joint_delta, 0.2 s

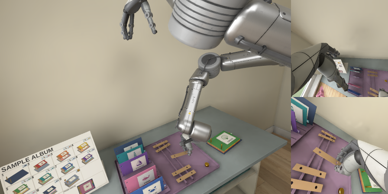R joints 92 10 -110 78 -109 82 -36, 564 23 81, 1 1 -100, 65 -76 0, 15, tips 16 34 134, 24 65 135, 7 65 135, -11 60 132. L joints 113 43 -58 80 80 -101 59, 691 76 706, 0 0 -100, -100 0 0, 104, tips 9 10 133, 25 -112 135, 6 -113 135, -11 -113 131. Torso joints 811. Base. Camera 379 609 690, 51 -77 -38, -86 -48 -18

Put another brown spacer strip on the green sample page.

R488522512536557561620485t502519494i499489496m500492497r500500500 L500499500499500500500500 B500500500
